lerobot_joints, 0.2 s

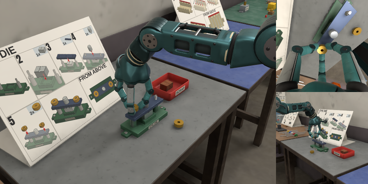R joints -28 6 85 -8 -52 -167, 441 176 85, 0 0 -100, -95 -31 0, 23, tips 0 -19 151, 17 10 151, -17 10 151. Torso joints 828. Base. Camera -129 558 549, 70 -49 -52, -57 -82 0
{"j1.pos": -27.7, "j2.pos": 5.9, "j3.pos": 85.0, "j4.pos": -8.1, "j5.pos": -51.7, "j6.pos": -167.5, "grip.pos": 15, "thumb_x.pos": 0.0, "thumb_y.pos": -19.0, "thumb_z.pos": 151.4, "index_x.pos": 17.0, "index_y.pos": 9.8, "index_z.pos": 151.3, "middle_x.pos": -17.4, "middle_y.pos": 10.1, "middle_z.pos": 151.3, "t1.pos": 828.4, "forward.pos": 0.0, "left.pos": 0.0, "turn_left.pos": 0.0}

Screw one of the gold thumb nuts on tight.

{"j1.pos": -27.8, "j2.pos": 6.0, "j3.pos": 84.2, "j4.pos": -8.3, "j5.pos": -51.0, "j6.pos": -167.3, "grip.pos": 5, "thumb_x.pos": 0.0, "thumb_y.pos": 4.6, "thumb_z.pos": 138.9, "index_x.pos": -12.1, "index_y.pos": -7.2, "index_z.pos": 131.1, "middle_x.pos": 11.7, "middle_y.pos": -7.0, "middle_z.pos": 131.1, "t1.pos": 828.4, "forward.pos": 0.1, "left.pos": 0.0, "turn_left.pos": 0.0}
